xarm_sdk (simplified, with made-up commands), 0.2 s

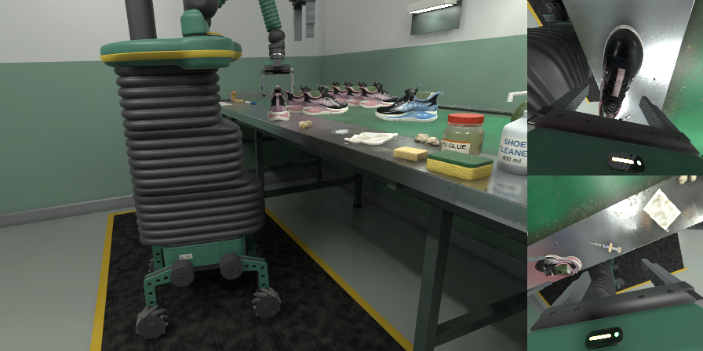R 382 -239 1097, 0 0 -100, 0 -100 0, 110. L 372 82 898, -11 -43 -90, 98 -22 -1, 110. Base. Camera 9 -1361 989, 19 94 -30, 98 -20 -4
right.set_servo_cartesian([381.6, -238.8, 1096.9, -179.9, 0.1, 0.0])
right.set_gripper_position(850)
left.set_servo_cartesian([371.7, 82.4, 897.8, -179.4, 26.1, 77.5])
left.set_gripper_position(850)
base.move(0.0, 0.0, 0.0)

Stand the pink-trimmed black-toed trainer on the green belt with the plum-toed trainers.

right.set_servo_cartesian([381.3, -238.8, 1097.0, -179.9, 0.1, 0.0])
left.set_servo_cartesian([368.7, 65.1, 860.8, -179.7, 26.1, 77.5])
base.move(0.0, 0.1, 0.0)
